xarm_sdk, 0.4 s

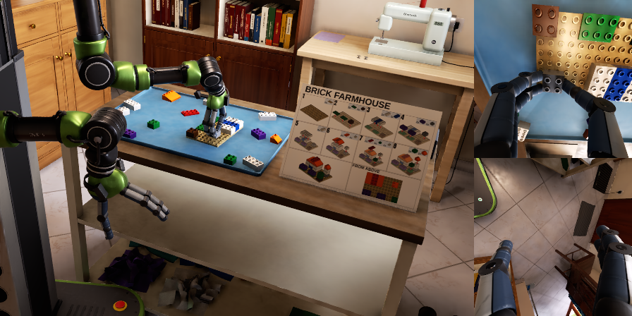R 307 -227 122, 52 -2 -86, 86 -3 52, 126, tips 0 -75 146, 12 74 147, -12 74 147. L 429 425 50, -2 -4 -100, 42 91 -4, 25, tips 0 21 144, 12 -21 146, -12 -21 146. Base. Camera 540 -1130 817, -2 87 -49, 100 6 7
right.set_servo_cartesian([307.4, -226.8, 122.0, 148.9, 0.1, 88.2])
right.set_gripper_position(850)
right.move_thumb(0.0, -74.9, 145.6)
right.move_index(11.5, 73.7, 146.7)
right.move_middle(-11.5, 73.7, 146.7)
left.set_servo_cartesian([429.4, 424.5, 49.9, -177.5, 0.0, 155.1])
left.set_gripper_position(169)
left.move_thumb(0.0, 21.0, 143.9)
left.move_index(11.5, -21.2, 146.5)
left.move_middle(-11.5, -21.1, 146.3)
base.move(0.0, 0.0, 0.0)

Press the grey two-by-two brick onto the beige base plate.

right.set_servo_cartesian([307.3, -226.7, 122.1, 148.9, 0.1, 88.2])
right.move_index(11.5, 73.6, 146.8)
right.move_middle(-11.5, 73.6, 146.8)
left.set_servo_cartesian([427.1, 423.4, 37.3, -177.1, 0.3, 155.6])
left.set_gripper_position(69)
left.move_thumb(0.0, -6.1, 131.9)
left.move_index(11.5, 2.3, 136.9)
left.move_middle(-11.5, 2.9, 136.4)
base.move(-0.2, 0.0, 0.0)
